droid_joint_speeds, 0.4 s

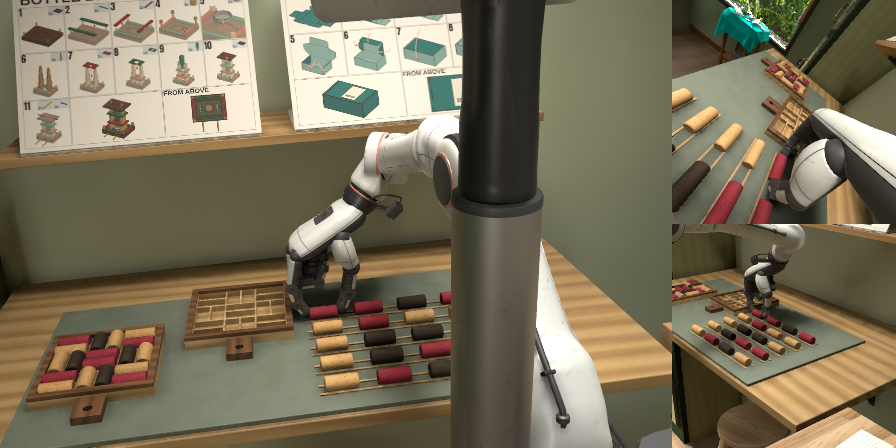R joints 3 34 74 13 87 -123, 691 97 38, 0 0 -100, 13 99 0, 27, tips 21 33 176, 21 101 178, 9 62 104, -14 57 93, -30 56 83. Torso joints 425. Base. Camera -401 340 629, 90 -23 -36, -27 -96 -6

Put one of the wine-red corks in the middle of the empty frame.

[-0.03, -0.04, -0.13, -0.09, 0.12, 0.08, 0.92, 0.000, 0.001, 0.001, 0.001, -0.002, 0.002, 0.000, -0.001, -0.015, 0.000, 0.000, -0.008, 0.001, 0.002, -0.009, 0.000, 0.000, 0.000, 0.000]
